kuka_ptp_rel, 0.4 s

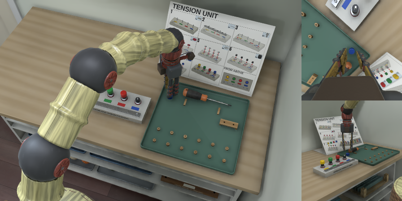R joints -3 28 25 72 0 54 -147, 706 38 64, 0 0 -100, 50 87 0, 35. Torso joints 141. Camera 35 -401 1153, 44 35 -83, 60 -80 -3

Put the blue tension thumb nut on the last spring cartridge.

PTP_REL {A1 0.06, A2 1.64, A3 0.90, A4 -0.34, A5 0.01, A6 -2.21, A7 -0.07}
